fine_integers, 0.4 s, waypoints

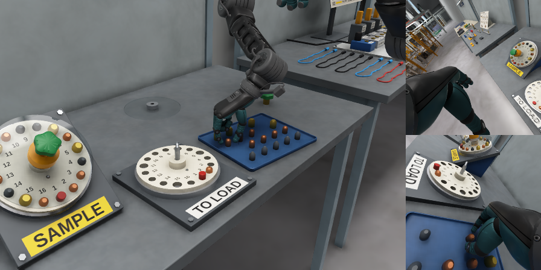R 333 -171 25, 0 -1 -100, 82 -57 1, 14, tips 15 26 124, 15 67 126, 6 44 74, -10 40 66. L 499 94 436, 0 0 -100, -100 0 0, 96, tips 15 12 123, 21 -106 124, 4 -106 125, -13 -107 122. Base. Camera 1038 378 507, -65 -60 -47, -68 73 1
33262,-17118,2531,27712,14602,-13,1432,1523,2622,12410,1510,6746,12562,584,4362,7435,-1027,4049,6612,49898,9420,43583,-22214,22209,4,9600,1505,1199,12309,2110,-10566,12424,397,-10620,12530,-1255,-10689,12155,0,0,0

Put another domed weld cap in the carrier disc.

33250,-17112,2526,27712,14606,-12,659,1523,3022,12410,1613,6039,12574,570,4380,7466,-1027,4049,6622,49881,9401,43560,-22218,22209,-1,9600,1505,1199,12308,2110,-10566,12424,397,-10620,12530,-1255,-10689,12154,-5,1,0
